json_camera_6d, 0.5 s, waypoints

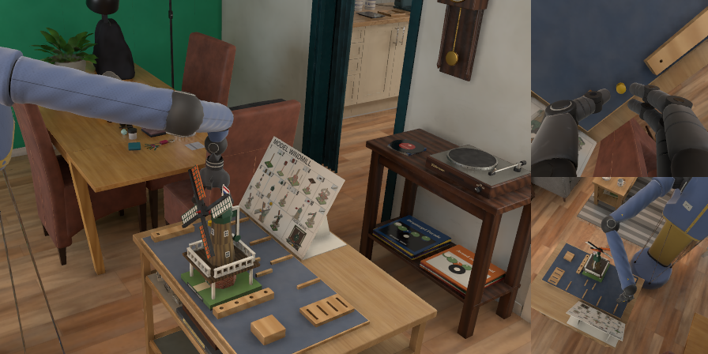R -190 123 2131, -9 89 45, -98 -17 15, 30, tips 0 -27 177, 15 26 178, -15 26 178. Base. Camera 1126, 4 -90 -44
{"arm": {"position": [-0.190, 0.123, 2.131], "rotation": [-0.204, 0.423, -0.883, -0.975, -0.168, 0.145], "gripper": 0.030, "thumb": [0.000, -0.027, 0.177], "index": [0.015, 0.026, 0.178], "middle": [-0.015, 0.026, 0.178]}, "base": [0.000, 0.000, 0.000]}

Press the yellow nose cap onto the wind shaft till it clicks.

{"arm": {"position": [-0.192, 0.151, 2.145], "rotation": [-0.213, 0.421, -0.882, -0.973, -0.173, 0.152], "gripper": 0.030, "thumb": [0.000, -0.027, 0.176], "index": [0.015, 0.026, 0.178], "middle": [-0.015, 0.026, 0.178]}, "base": [0.000, 0.000, 0.000]}
